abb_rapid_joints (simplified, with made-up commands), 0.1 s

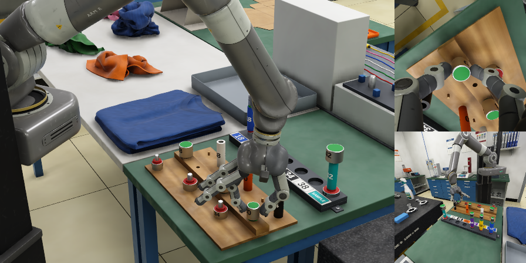R joints 78 52 21 103 -38 43 -162, 309 -437 63, -4 11 -99, -35 93 12, 27, tips 0 -25 176, 30 124 157, 0 25 178, -30 125 157. Torso joints 863. Base. Camera -796 -890 879, 78 42 -46, 47 -88 -2
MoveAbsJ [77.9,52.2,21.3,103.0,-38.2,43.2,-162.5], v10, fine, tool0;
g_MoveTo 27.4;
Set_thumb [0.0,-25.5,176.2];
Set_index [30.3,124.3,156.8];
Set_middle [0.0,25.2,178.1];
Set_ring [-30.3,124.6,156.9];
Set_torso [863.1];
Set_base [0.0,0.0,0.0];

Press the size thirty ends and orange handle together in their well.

g_MoveTo 9.4;
Set_thumb [0.0,-3.6,166.1];
Set_index [30.3,120.3,160.8];
Set_middle [0.0,-7.8,162.1];
Set_ring [-30.3,119.6,161.4];
